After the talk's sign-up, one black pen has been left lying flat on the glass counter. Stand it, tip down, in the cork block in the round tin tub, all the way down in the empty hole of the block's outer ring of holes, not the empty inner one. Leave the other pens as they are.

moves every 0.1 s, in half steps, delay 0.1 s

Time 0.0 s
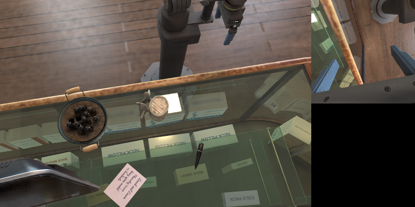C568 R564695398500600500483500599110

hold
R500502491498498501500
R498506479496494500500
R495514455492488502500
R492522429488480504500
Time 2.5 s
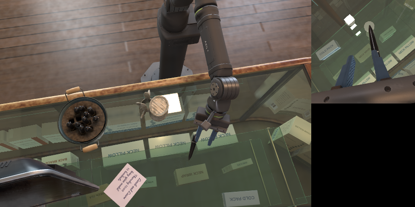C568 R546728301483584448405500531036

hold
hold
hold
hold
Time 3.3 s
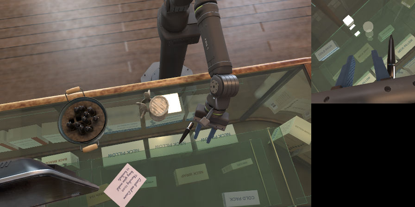C568 R545728304481584448406500535036

R475494568501530502500
R477500564500526500500
R482504548500518500500
R487506532500512500500
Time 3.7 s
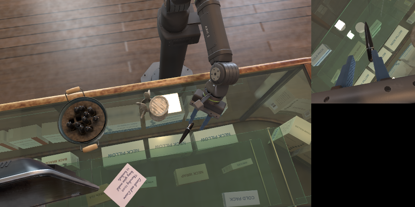C568 R540728318472584453415500552036

hold
R498500505
hold
R500500500
hold
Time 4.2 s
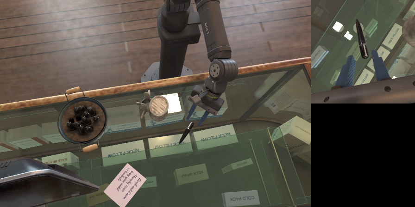C568 R539728321470584454417500555036

R499508498
R496516497499500503500
R495526496499502503500
R495532494
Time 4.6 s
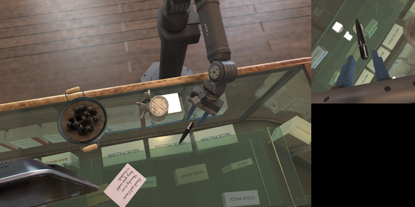C568 R538730320469583454417499555036

R495528494
R496518497
R497508499
hold
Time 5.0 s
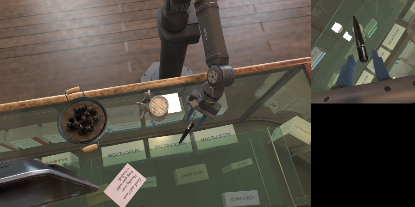C568 R537735320469583454417499556036

R500500500
R502500499500500500464
hold
R500500500
hold
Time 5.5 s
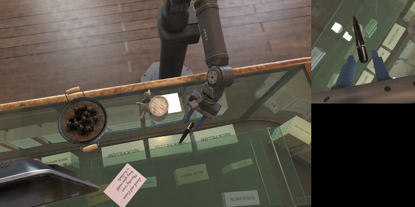C568 R537736319469583454417499556036

hold
hold
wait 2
R499484498
R494466497499504498500
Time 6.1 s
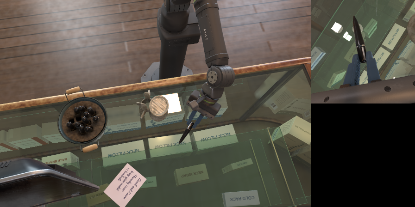C568 R537736319469583454417499556015

R480438492499512494500
R466416486498520488500
R449402484499528480500
R434404487499536473500
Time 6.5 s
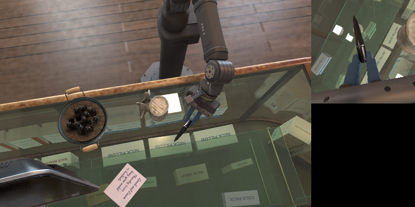C568 R532721317470585457424505564015

R425410490498540467500
R419416493497544463500
R412424496497544461500
R412432501496544459500
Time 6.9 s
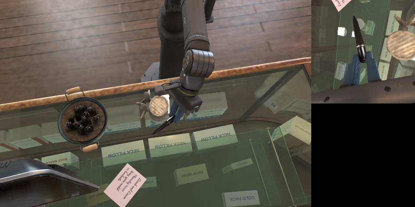C568 R516702316479591463449522583015

R407438504496546454500
R409448507495546453500
R404454510494546451500
R406460511493544452500
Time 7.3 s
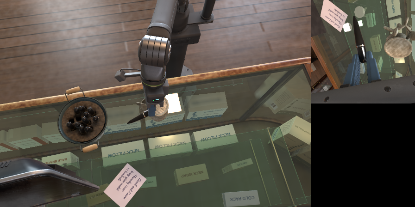C568 R496690317499593464490536593015

R405468509492542450500
R403474508494542449500
R397478507494542449500
R399482501492538450500
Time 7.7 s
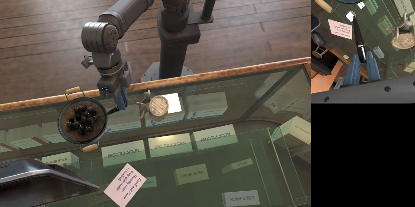C568 R476683319520588456533536587015

R394488500491536448500
R391494499492534450500
R390500497490532451500
R389506495491530453500
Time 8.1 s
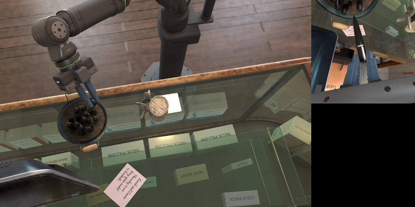C568 R453680319537574444565522572015

R395514494491524457500
R404520494491520462500
R430520496491514471500
R460514496493508483500
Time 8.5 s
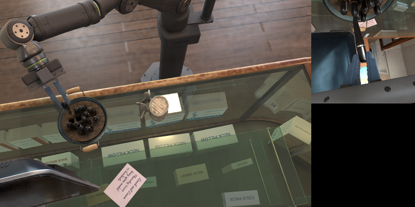C568 R432683319547557433581504559015

R481506499
hold
R502500499500500500500
hold
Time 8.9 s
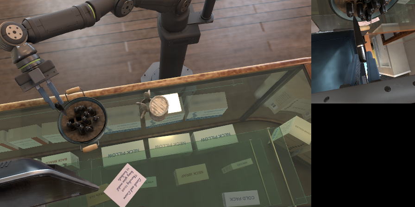C568 R429684318548553430582501557015

R499502498
R501510497502502499500
R500520496502504499500
R502536495502504499500
R500554496502504499500
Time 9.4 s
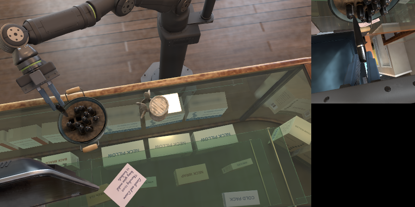C568 R429686318547553430583500556015

R501564497
R500570500
R500570500
R500564500
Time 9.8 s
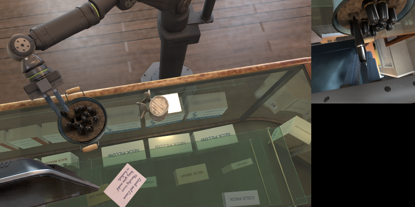C568 R429699317546554429584499555015

R498548501
R498536501
R501524502
R500518500
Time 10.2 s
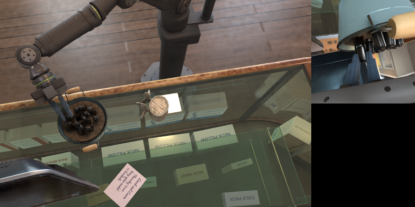C568 R429710317546554429584499555015

R500510500
hold
hold
hold
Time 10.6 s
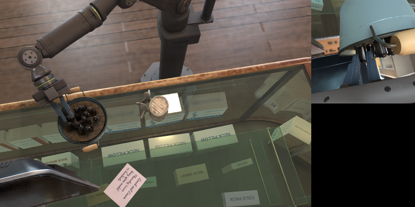C568 R429713317546554429584500555015

R500500500500500500510
R500500500500500500508
hold
hold
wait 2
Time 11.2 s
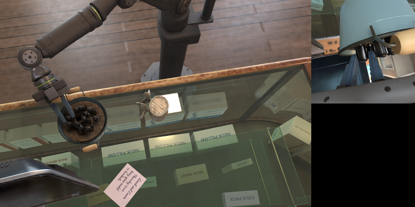C568 R429713317546554429584500555023

R499496503
R497488506
R491472514
R486456521
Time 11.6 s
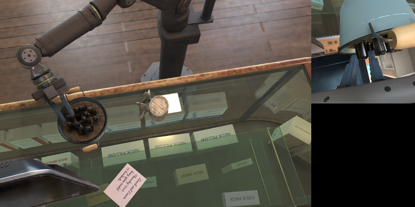C568 R428711318546554429584499555023

R482438530500500500540
R482422534500500500540
R485420531500500500540
R489420526500500500540
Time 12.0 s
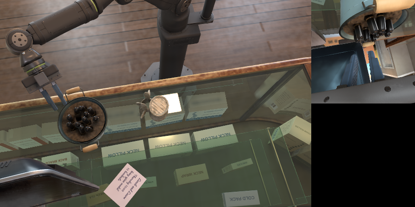C568 R425697324546554429584500554023

R492436520500500500540
R495456516500500500540
R497480508500500500540
R499492503500500500522
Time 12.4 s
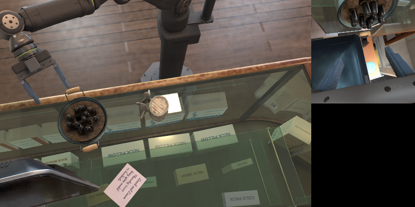C568 R423685328546554429584500554098

hold
hold
hold
hold
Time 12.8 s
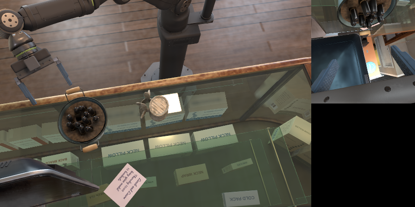C568 R423685329546554429584500554110

hold
hold
hold
hold
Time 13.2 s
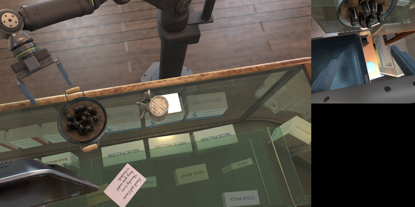C568 R423685329546554429584500554110

hold
hold
hold
hold
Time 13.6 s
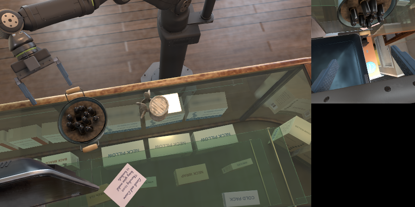C568 R423685329546554429584500554110

done
